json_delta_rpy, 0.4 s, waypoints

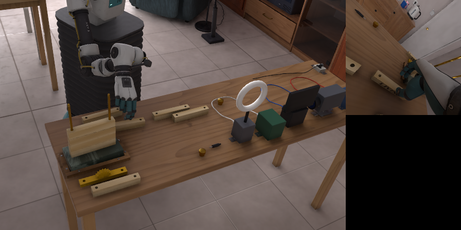R 583 -408 75, 2 -21 -98, 87 -48 13, 36, tips 15 21 125, 24 73 125, 6 73 125, -10 40 66, -21 39 60. Base. Camera 1356 -1172 968, -46 62 -63, 77 64 8

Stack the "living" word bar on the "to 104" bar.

{"arm": {"position": {"x": 1.0, "y": 1.2, "z": -0.1}, "thumb": {"thumb_x": -0.2, "thumb_y": -0.6, "thumb_z": -0.3}, "index": {"index_x": -0.6, "index_y": 0.7, "index_z": -0.5}, "middle": {"middle_x": 0.2, "middle_y": 0.3, "middle_z": 0.2}, "ring": {"ring_x": -0.8, "ring_y": 0.0, "ring_z": 0.0}, "little": {"little_x": 0.6, "little_y": -0.5, "little_z": 0.1}}, "base": {"forward": 0.0, "left": 0.0, "turn_left": -0.4}}
